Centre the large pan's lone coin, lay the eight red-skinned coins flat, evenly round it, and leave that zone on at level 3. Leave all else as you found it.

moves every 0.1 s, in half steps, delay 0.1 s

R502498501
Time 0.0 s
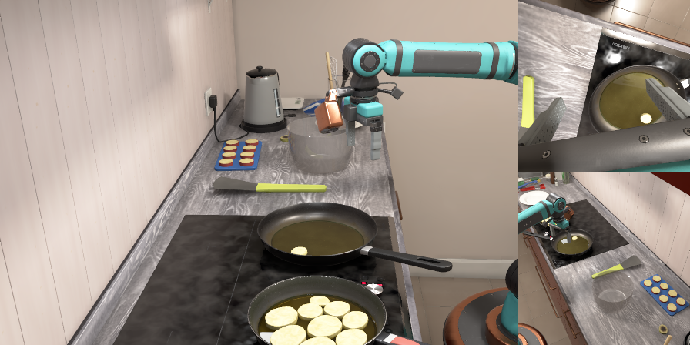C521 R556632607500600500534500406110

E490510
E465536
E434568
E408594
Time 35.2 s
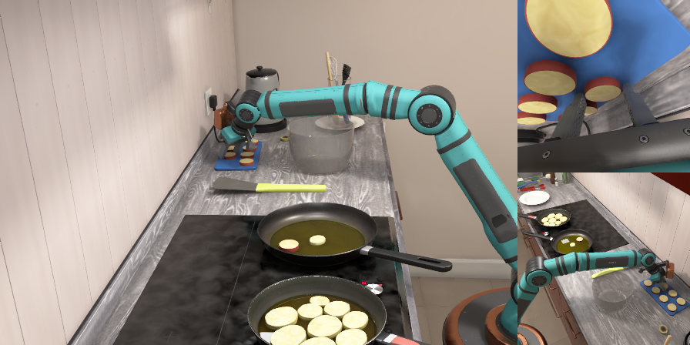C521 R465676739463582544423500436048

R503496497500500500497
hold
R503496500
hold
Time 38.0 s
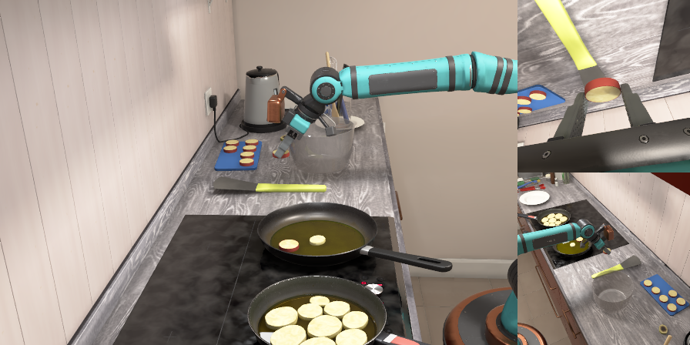C521 R507646652444582512480501402046

R563496375498470500500
R564498375500470498500
R562500375500470498500
R562504376498472498500
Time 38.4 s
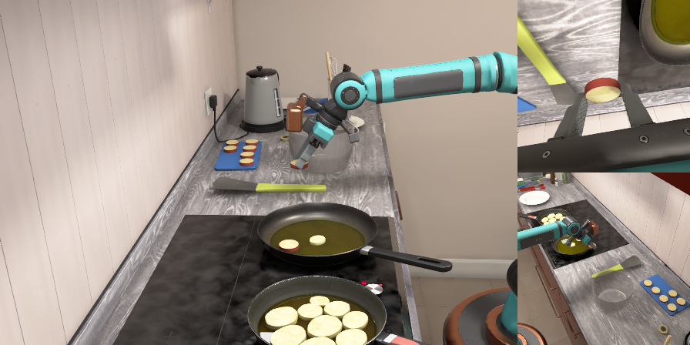C521 R518646629443582501499501400046

R561510377498474500500
R563516377498474500500
R562526379498476500500
R558538383498476498500
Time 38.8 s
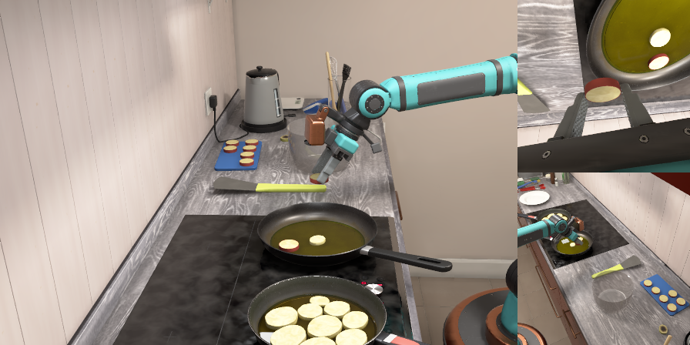C521 R529649607444582492515501401046

R553552392498478498500
R547566404498482498500
R536574431498488500500
R523574454498492499500
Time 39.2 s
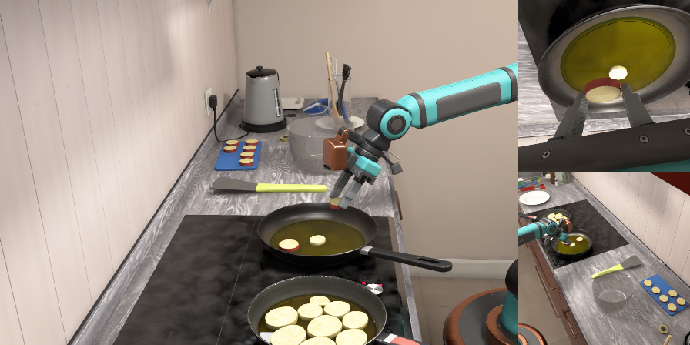C521 R539659588446583485528500404046

R513558479
R507540492
R503518499500500500500
hold
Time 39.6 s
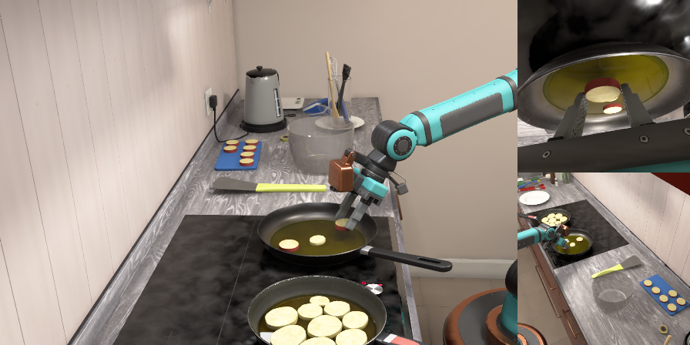C521 R541670584447583483530500405046

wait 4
R501498503
hold
hold
hold
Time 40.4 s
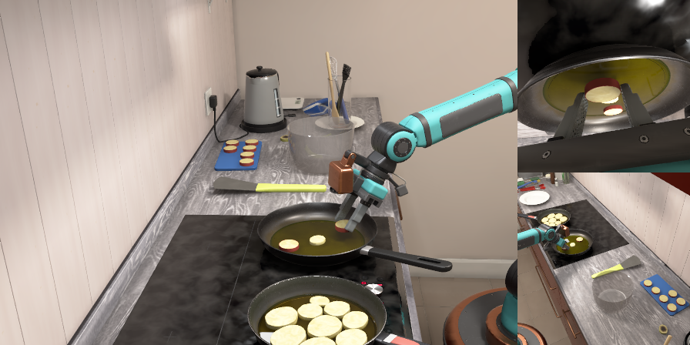C521 R541670584447583483530500405046

R502508501
R502518501
R502526501
R502526501
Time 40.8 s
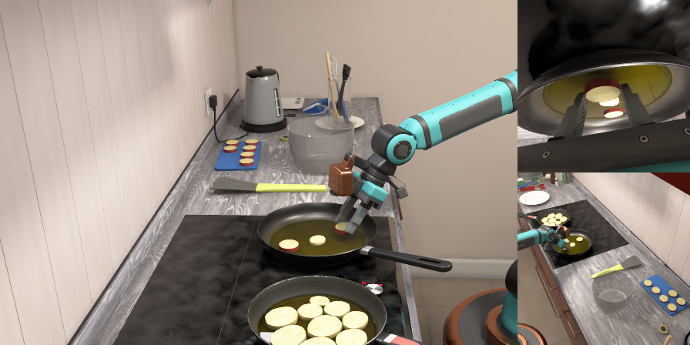C521 R541672584447583483530500405046

R502522501
R502514501
R502506501
hold
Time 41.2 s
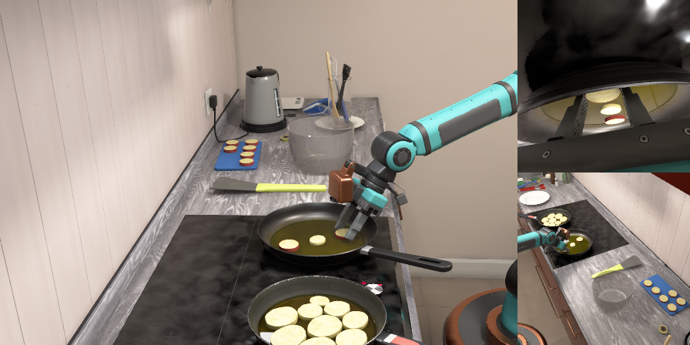C521 R541676584446583483530500405046

hold
R502502501500500500510
hold
hold
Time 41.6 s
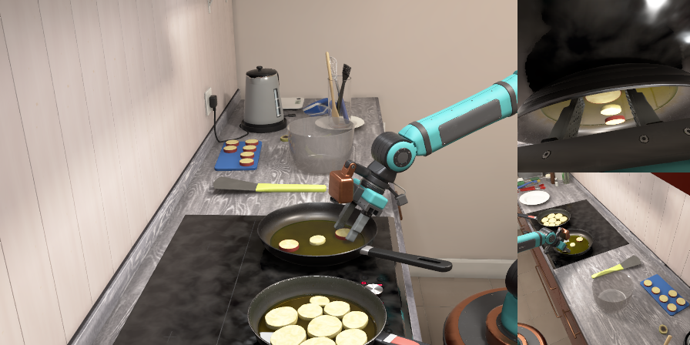C521 R541676584446583483530500405056

hold
hold
hold
R501486503
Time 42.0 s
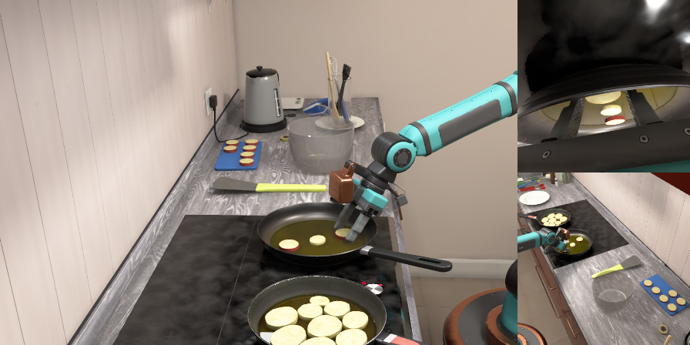C521 R541676584446583483530500405056

R499470504
R496440511500502500500
R491418522500504500500
R482404545500512500500
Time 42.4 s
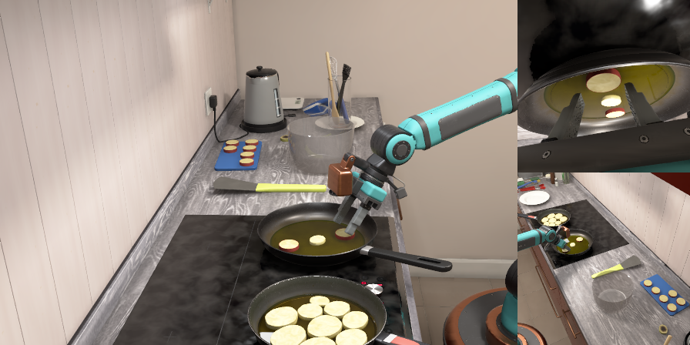C521 R540670585446583484529500404056

R472406567500520500500
R463418587500526500500
R457434601500528500504
R453450611502532502500
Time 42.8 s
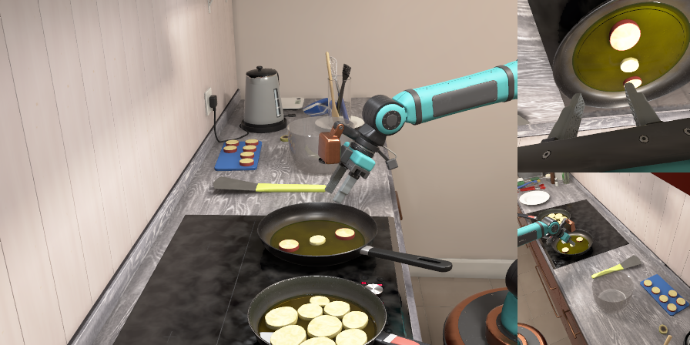C521 R535654597445583490517500402056

R450462616502534502500
R449472619502538502500
R448480622500538500500
R447488622502540500500
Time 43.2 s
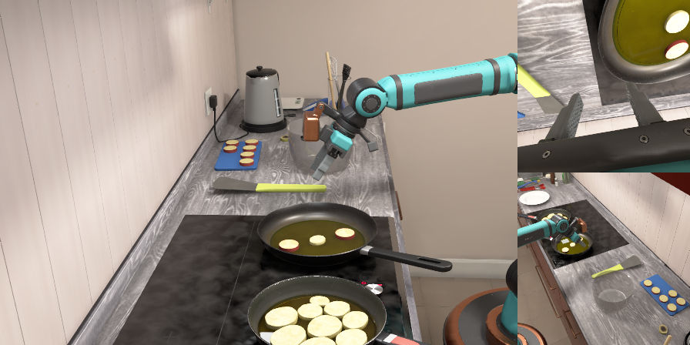C521 R525648618444583502496500400060

R446492622502540502500
R447496622502542502500
R449496622502542502500
R450498623502544501500
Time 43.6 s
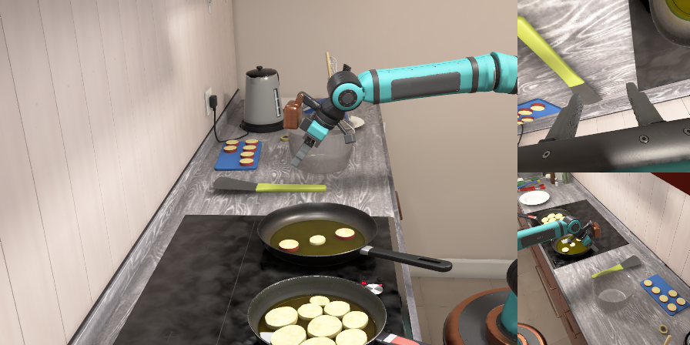C521 R514646643447583518468500405060

R449498623503544501500
R448498621501544502500
R448498620501542502500
R450500620503542501500
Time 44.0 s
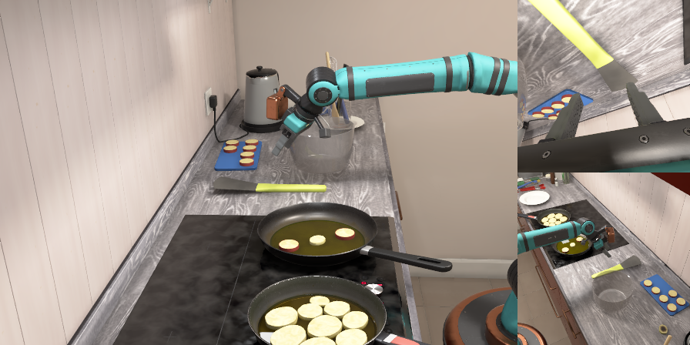C521 R506646663452583530447499416060

R450500619503540501500
R450504618503540500500
R450506619501538501500
R451514617501536501500
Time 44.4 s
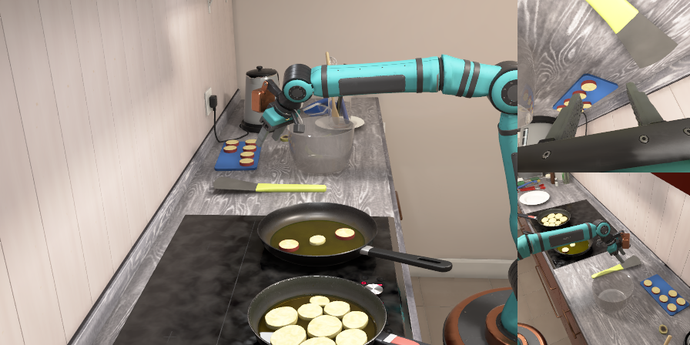C521 R496647685461583541427500432060

R452520615501534501500
R452530612503534500500
R455538608503532500500
R460554598502528501500
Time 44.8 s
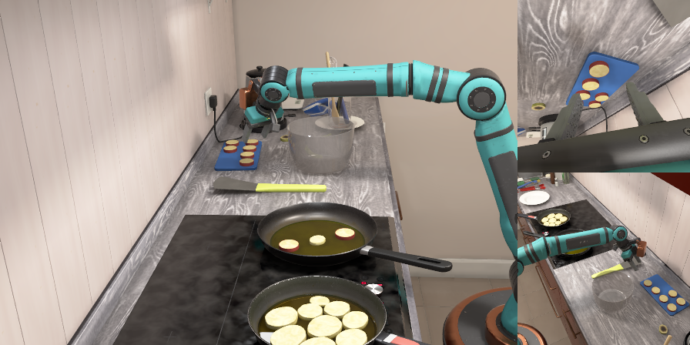C521 R487652706471582549414500449060

R467566583502524501500
R477572558502516501500
R486568535
R496550515
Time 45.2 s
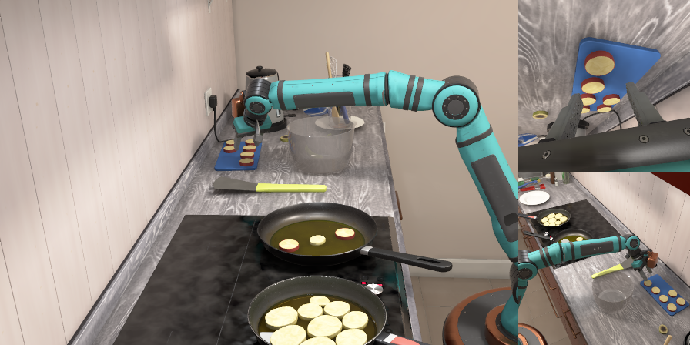C521 R481664720478582553408500461060

R500532506
R502514501
hold
hold
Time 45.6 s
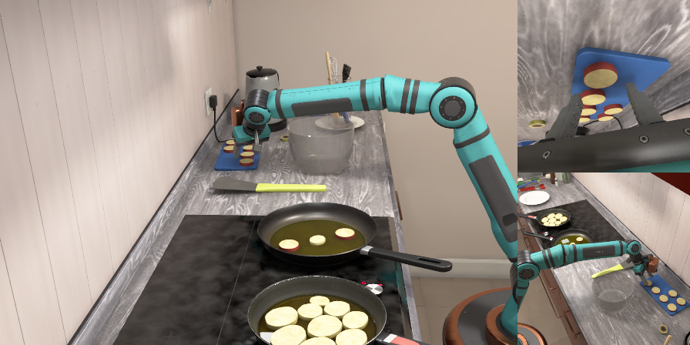C521 R480671722478582553408500461060

hold
hold
hold
R503496497
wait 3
R503504497
R503512497
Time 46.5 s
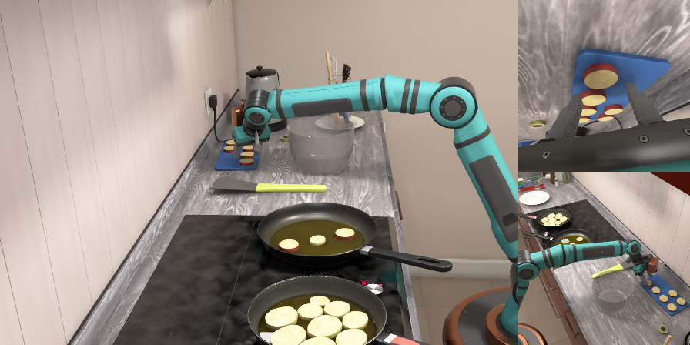C521 R480671721478582553408500461060

R503520497500502500500
R503520499
R503516499
R503510499
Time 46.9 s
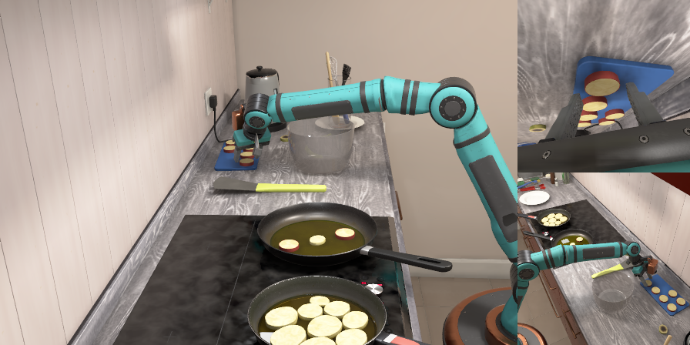C521 R480674721478582553407500462060

R503504499
hold
hold
R503496499500500500497
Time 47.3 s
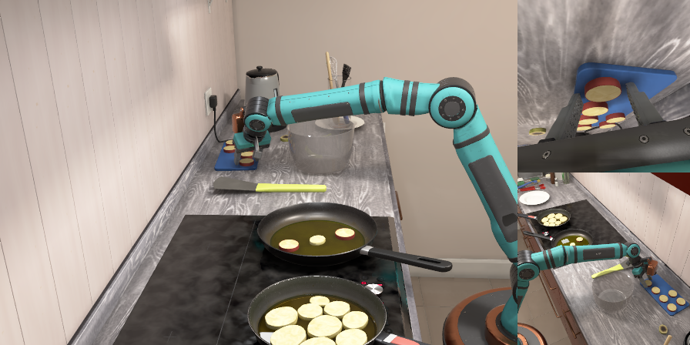C521 R480676721478582553407500462060

hold
R503496499500500500497
hold
R503498499500500500497
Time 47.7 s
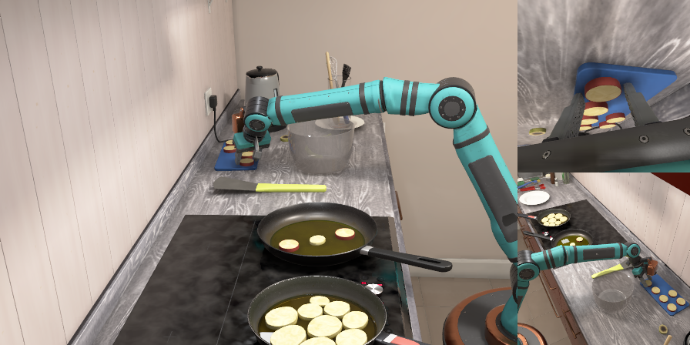C521 R480676721478582553407500462054

hold
R503496499500500500497
hold
R503496499500500500497
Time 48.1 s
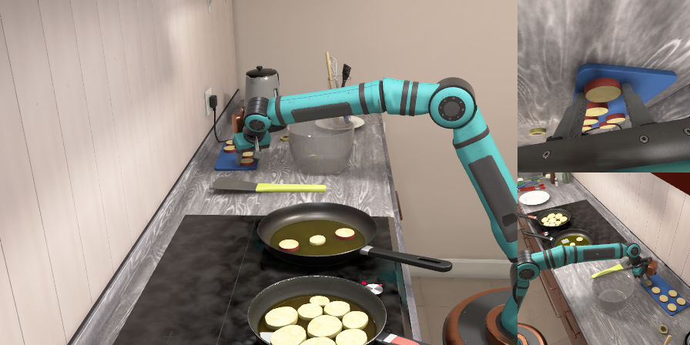C521 R480676721479582553407500462048

hold
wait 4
R503484499
R502468496
R505440487501498503500
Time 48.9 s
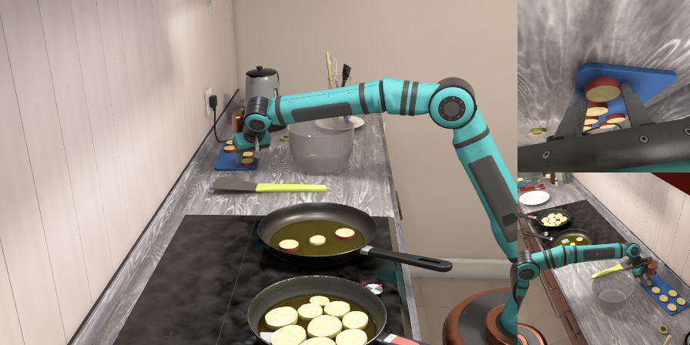C521 R480676721479582553407500462046

R509416473501496503500
R514402450500492500500
R518404427500488500500
R521420407500484500500
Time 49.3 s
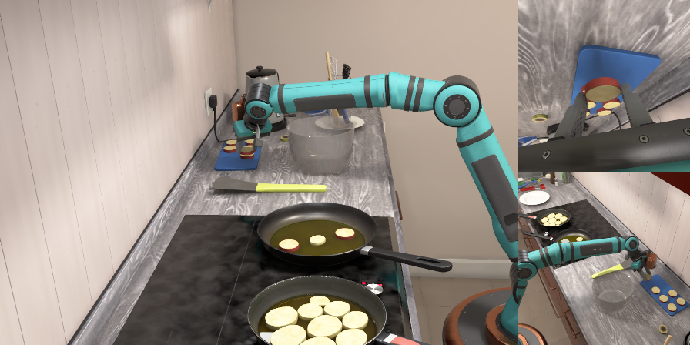C521 R482661715477582552409500459046

R525434393500482500500
R529450383500480500500
R528462379500478500500
R529472376498478499500
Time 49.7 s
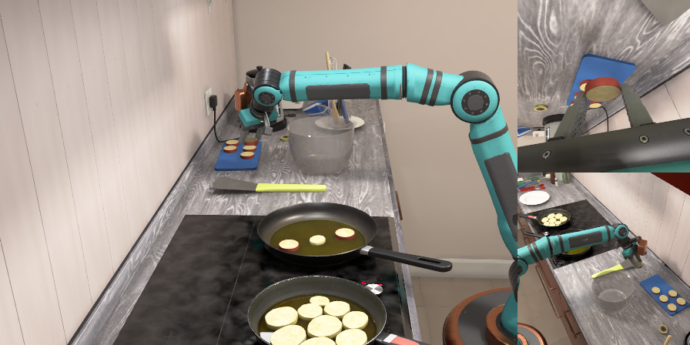C521 R485650699472582550413500450046

R529480374498476499500
R530486373498476499500
R529492371497474500500
R530494371497474500500
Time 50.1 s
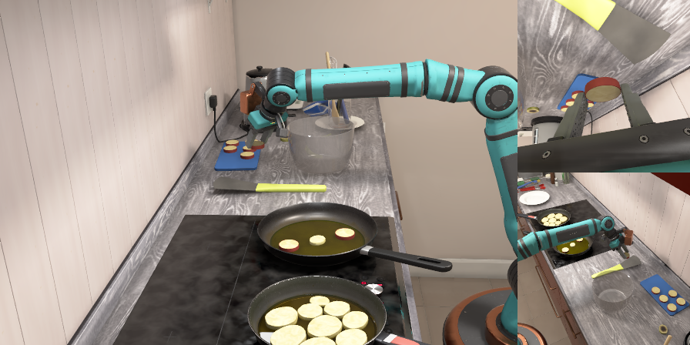C521 R490647676465582545421501438046

R530496373497474500500
R529498372500474500500
R530498371500472500500
R530498370499472499500
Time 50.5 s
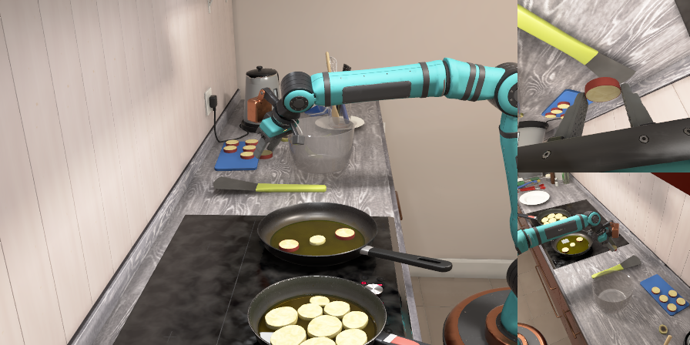C521 R495646653458582538433500426046

R531496372497472500500
R529498373497474500500
R530498372499474498500
R530500372499474498500
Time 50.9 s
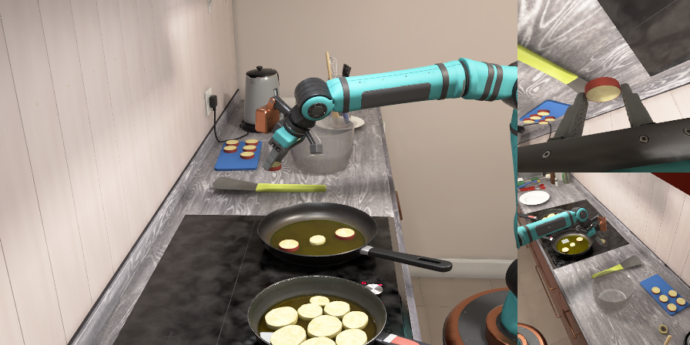C521 R501646626452583530448500415046

R529500372499474498500
R529502371498474501500
R529506371498474501500
R530512372497476499500
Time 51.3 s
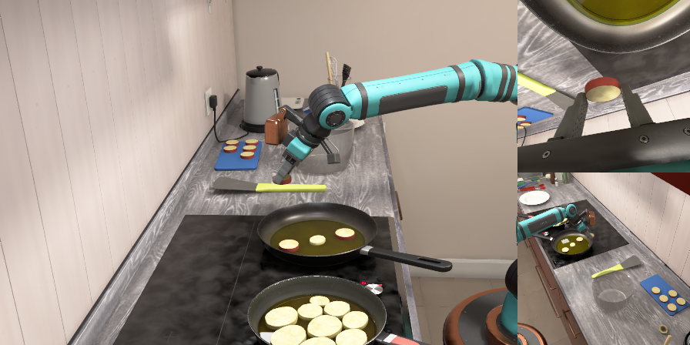C521 R505647606449583523461501408046

R529518373497478499500
R528530377499480498500
R527540381500480500500
R525556392500482500500
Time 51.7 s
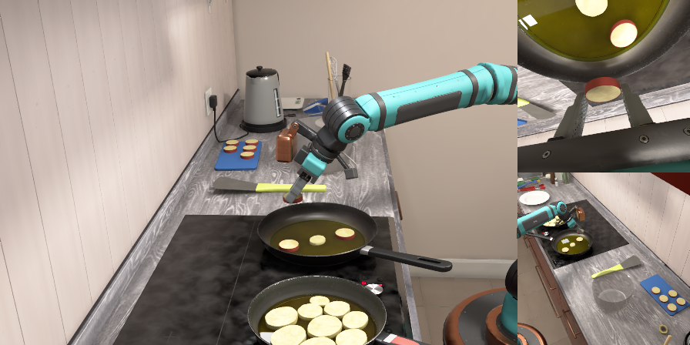C521 R510650583446583515474501403046

R522566409498484500500
R517574435498488498500
R511568459
R505552481
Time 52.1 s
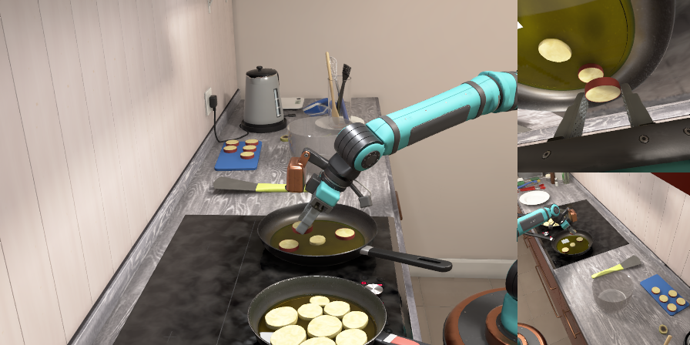C521 R514664564445583509484501401046

R503534493
R502516500
hold
hold
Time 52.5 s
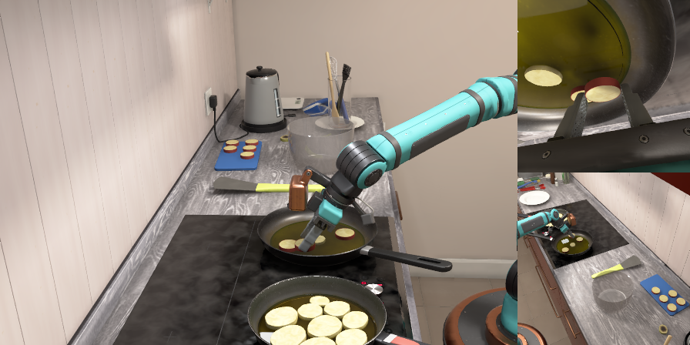C521 R515670562445583509485500401046

hold
hold
R502498502
R501498504
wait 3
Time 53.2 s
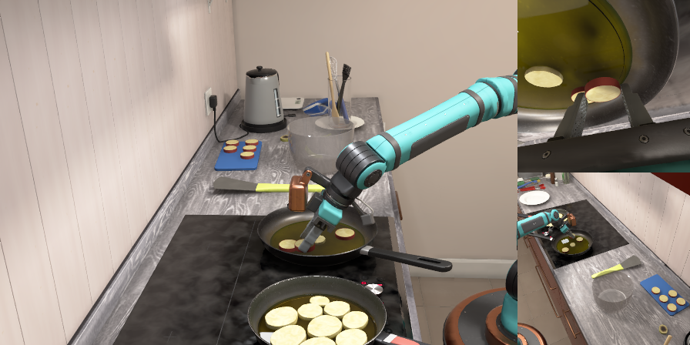C521 R514670563445583508485500401046

R502508502
R504518501
R504526501
R504526499
